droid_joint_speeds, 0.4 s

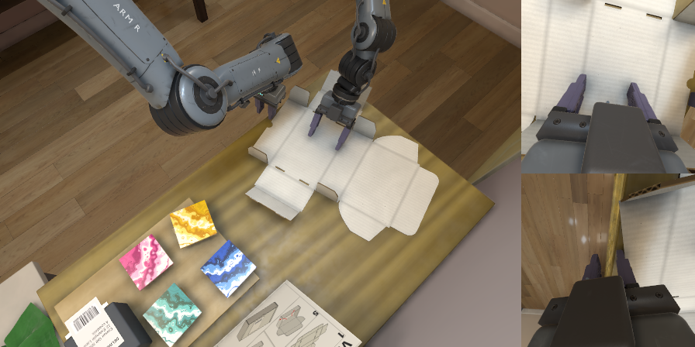R joints 40 5 -104 79 -60 -44 69, 214 27 14, -2 0 -100, 100 -1 -2, 30. L joints 44 24 -93 68 -34 -3 30, 408 32 20, 0 -51 -86, -100 0 0, 74. Torso joints 786. Base. Camera 525 -438 814, -25 33 -91, 84 53 -4

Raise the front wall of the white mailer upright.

[0.03, -0.01, 0.03, -0.06, 0.00, 0.05, -0.06, 0.68, 0.00, -0.02, 0.00, -0.05, 0.01, 0.02, -0.02, 0.21, -0.003, 0.000, 0.000, 0.000]
